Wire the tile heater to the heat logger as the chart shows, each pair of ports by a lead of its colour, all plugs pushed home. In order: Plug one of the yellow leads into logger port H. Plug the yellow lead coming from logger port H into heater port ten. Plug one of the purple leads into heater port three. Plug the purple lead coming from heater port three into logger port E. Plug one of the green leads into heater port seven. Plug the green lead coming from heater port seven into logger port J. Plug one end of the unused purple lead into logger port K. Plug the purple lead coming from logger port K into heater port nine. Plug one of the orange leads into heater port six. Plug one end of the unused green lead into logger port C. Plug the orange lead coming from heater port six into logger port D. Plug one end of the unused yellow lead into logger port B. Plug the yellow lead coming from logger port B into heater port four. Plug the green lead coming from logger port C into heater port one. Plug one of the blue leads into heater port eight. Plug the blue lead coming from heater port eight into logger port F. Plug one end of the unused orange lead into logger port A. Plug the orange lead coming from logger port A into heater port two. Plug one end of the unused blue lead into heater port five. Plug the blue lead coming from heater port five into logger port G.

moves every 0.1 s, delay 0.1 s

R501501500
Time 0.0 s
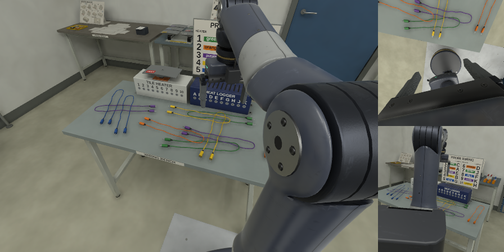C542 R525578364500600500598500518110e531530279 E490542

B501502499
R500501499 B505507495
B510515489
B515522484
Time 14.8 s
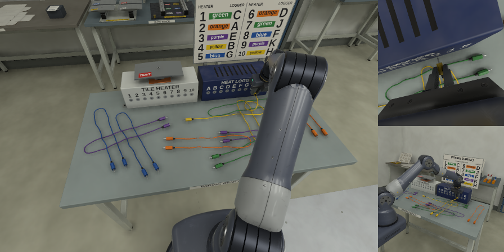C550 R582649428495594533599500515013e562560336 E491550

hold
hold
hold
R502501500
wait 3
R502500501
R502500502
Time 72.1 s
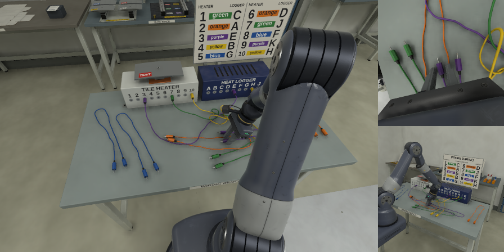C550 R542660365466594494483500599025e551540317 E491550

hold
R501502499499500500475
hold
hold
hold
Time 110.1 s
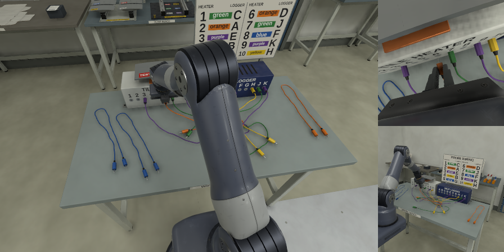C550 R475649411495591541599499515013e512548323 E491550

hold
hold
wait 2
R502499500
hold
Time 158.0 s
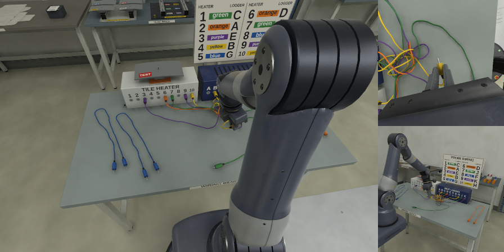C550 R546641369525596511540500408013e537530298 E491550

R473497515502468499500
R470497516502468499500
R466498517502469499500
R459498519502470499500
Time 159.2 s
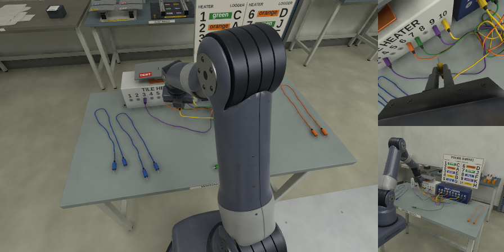C550 R490638394502593536600500494013e521536308 E491550

R453500520501490501500
R453501520501491501500
R456503520501491501500
R464513518501492500500
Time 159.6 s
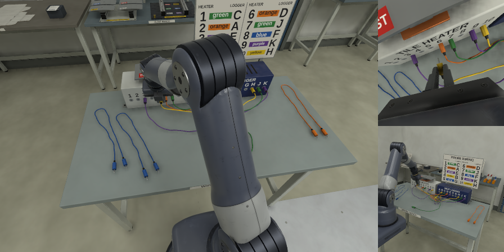C550 R469639403497593537600500509013e512543315 E491550

R475522515501495501500
R487523509501498501500
R496519505
R500510501
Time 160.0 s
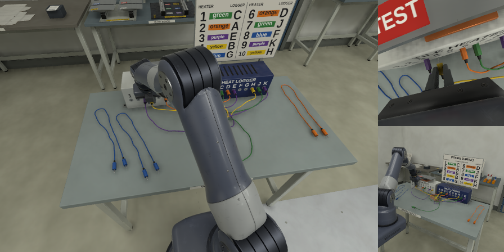C550 R459647409495593537599500515013e505551323 E491550

R502503500
hold
hold
hold
R501500501
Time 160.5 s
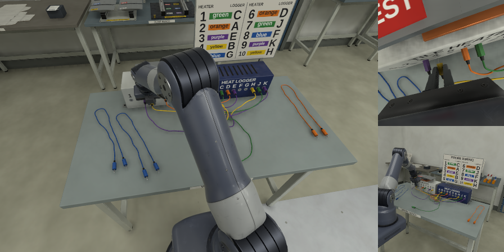C550 R459649409494593538599500515013e504553324 E491550

R502500502
R502500503
R501500504
R500500504
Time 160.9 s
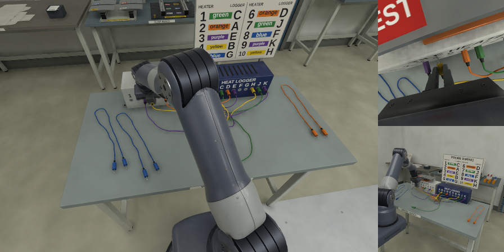C550 R459649410494593538599500515013e504553325 E491550

R501500505
R501500506
R500500507
R501500507
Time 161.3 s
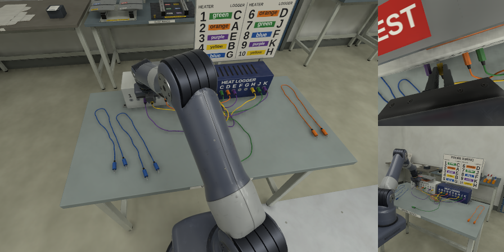C550 R459649412494593537599500515013e504555326 E491550

R500500508
R500500508
R500501508
R501500506
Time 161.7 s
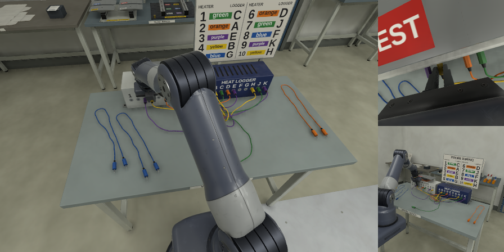C550 R458649414495593536599500515013e503556327 E491550

R501500507
hold
R500500508
R500500509
R500500510
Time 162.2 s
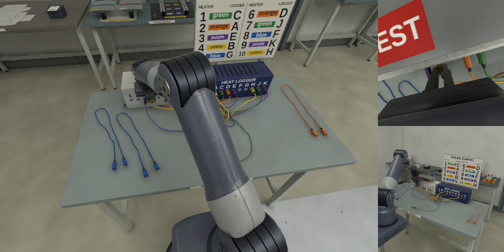C550 R458649414495593536599500515013e503556328 E491550

R500501511
R501501501501500501500
hold
R501501501501500500500
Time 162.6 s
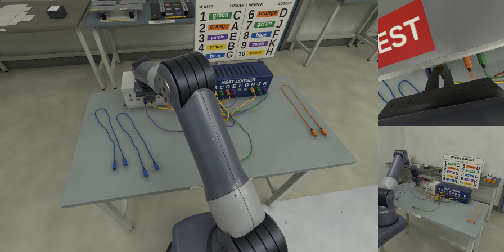C550 R458649414494593536599500515013e503556328 E491550

hold
hold
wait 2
R501500499500500500500
hold
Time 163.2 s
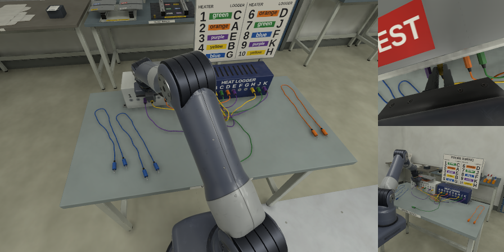C550 R458649414495593536599500515013e503556327 E491550

hold
hold
R501500499500500500510
R501500499500500500508
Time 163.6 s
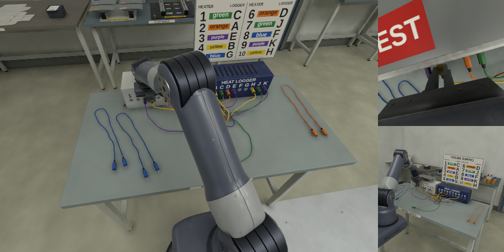C550 R458649414495593536599500516014e503556327 E491550

hold
hold
R502498499501500501500
R502491498502500501500
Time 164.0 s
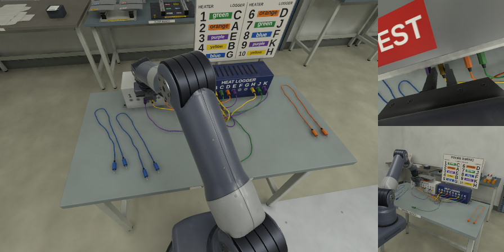C550 R458649414495593536599500516021e503556327 E491550

R503484492501497501500
R506481479500488500500
R515484466500479500504
R527491459500472500500
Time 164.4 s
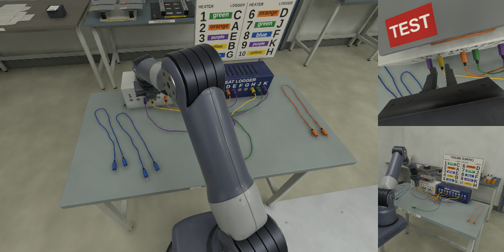C550 R459643409491593537597500524021e507550322 E491550

R538498456499469500500
R544502455499468500500
R546502455499468500500
R547502455499468500500
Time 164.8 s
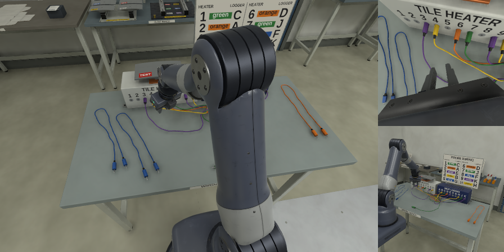C550 R476640388475593528573500568025e519537310 E491550

R547502455499468500500
R546502455499468499500
R547502455499468499500
R548503455499468499500
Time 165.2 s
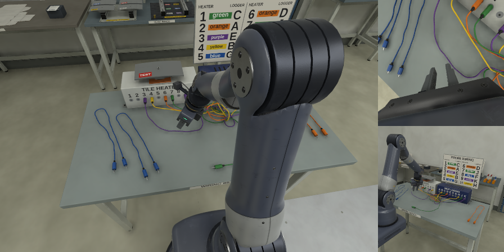C550 R496641369465593513533499594025e531531300 E491550

R548505455499470499500
R548510456499472499500
R546515458499475499500
R543519461499480499500
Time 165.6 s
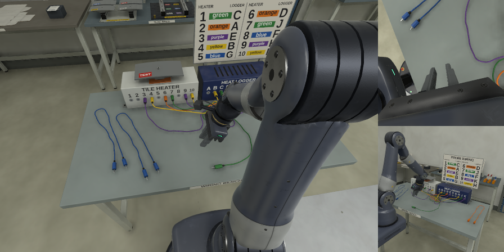C550 R516643349464593497489499599025e538528293 E491550

R537518467499485499500
R526515478499490499500
R516510488499494499500
R508505495
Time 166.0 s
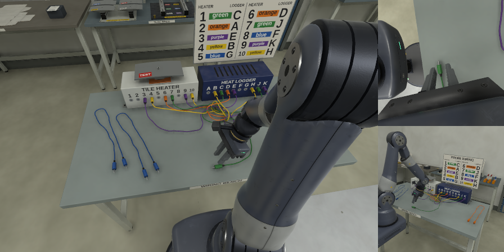C550 R529650337465593490470499595025e543528292 E491550

hold
hold
hold
hold
R502502501
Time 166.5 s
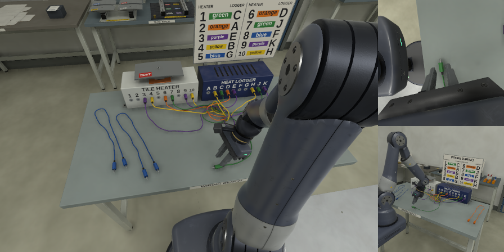C550 R530650336466593489469500595025e543529293 E491550

hold
hold
R501501501
hold
hold
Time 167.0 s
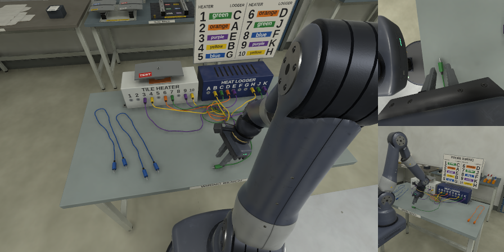C550 R531650336466593489469500595025e543529293 E491550

R502506499500503500500
R502512498500506499500
R502518498500507499500
R501521498501507499500
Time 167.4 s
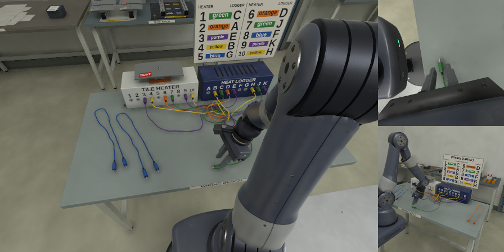C550 R531653336466594490473501596025e544529295 E491550

R501519499501505500500
R501513499500502500500
R502507500
hold
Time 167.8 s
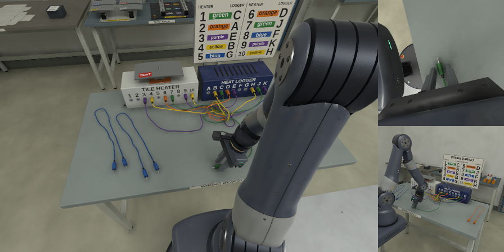C550 R531660335466594493480500598025e545531301 E491550

hold
R501501500500500500475
hold
hold
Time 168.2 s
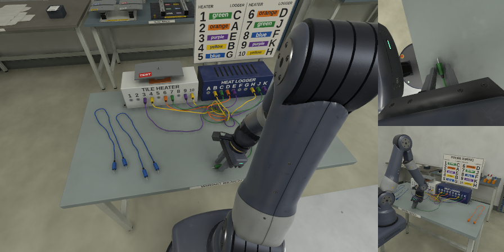C550 R531661336466594493480500598021e545531301 E491550

hold
hold
hold
R501494500500501500500
R500485501500504500500
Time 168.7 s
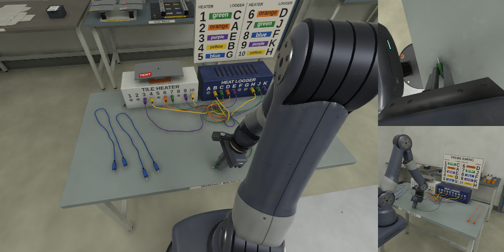C550 R531660335466594493480500598013e545531301 E491550

R495472505500508500500
R487464511500512500500
R473470520500517500500
R460481529500522501500
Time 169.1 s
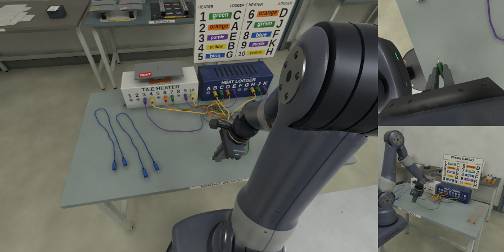C550 R526647340467594499496500600013e542527289 E491550

R454491534500523501500
R452496536500523501500
R451498536501523501500
R452498535501523501500
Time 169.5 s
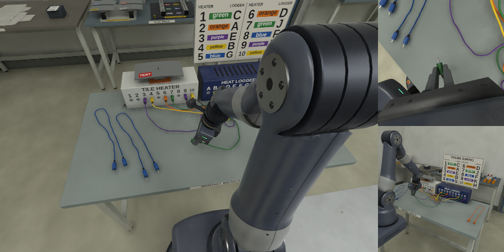C550 R505643354468594510530500595013e536527289 E491550

R452498535501522501500
R451498537501523501500
R452498536500523500500
R452498535500522500500
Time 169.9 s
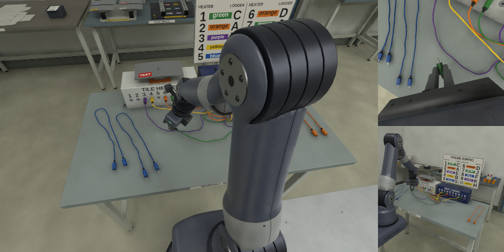C550 R483641370473594521561500579013e527530297 E491550

R452498536501522501500
R452498536501523501500
R452498536501524500500
R453498535501523500500
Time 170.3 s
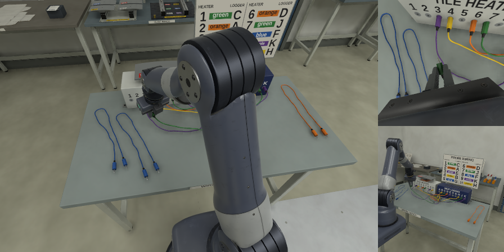C550 R461640385482594528584500554013e515537307 E491550

R453497535500523500500
R455499533500522501500
R463511528501518501500
R475522522501512501500
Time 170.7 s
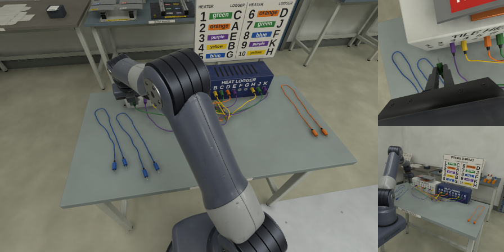C550 R441640400492594533597500524013e500550318 E491550

R488524514501506501500
R497519505
R501509500
R501503499500500500500
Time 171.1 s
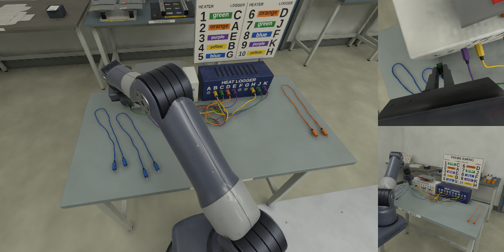C550 R435649405495594534599500516013e492561324 E491550

hold
hold
R502500500
hold
hold
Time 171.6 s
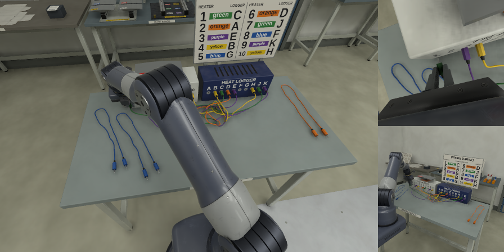C550 R435649405495594534599500516013e492562324 E491550

R502500500
R502500502
R502500504
R501500504
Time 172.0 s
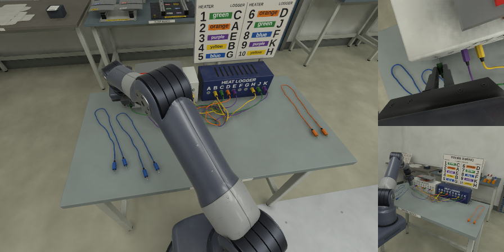C550 R436649406495594534599500516013e492562325 E491550

R501500504
R501500505
R501500507
R500500507
